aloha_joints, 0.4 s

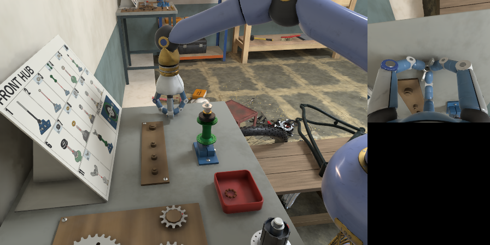R joints 77 67 43 61 -43 67 -167, 383 -513 5, -1 0 -100, -64 77 0, 13, tips 0 -17 132, 11 6 132, -12 7 132. Torso joints 490. Base. Camera 619 215 451, -31 -79 -53, -93 37 -1
[1.351, 1.163, 0.747, 1.059, -0.750, 1.171, -2.915, 0.09, 0.000, -0.017, 0.132, 0.011, 0.006, 0.132, -0.012, 0.007, 0.132, 0.490, 0.000, 0.000, 0.000]

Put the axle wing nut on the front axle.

[1.368, 1.118, 0.800, 1.046, -0.755, 1.246, -2.922, 0.00, 0.000, -0.003, 0.122, -0.010, -0.005, 0.114, 0.006, -0.004, 0.115, 0.489, 0.000, 0.000, 0.000]
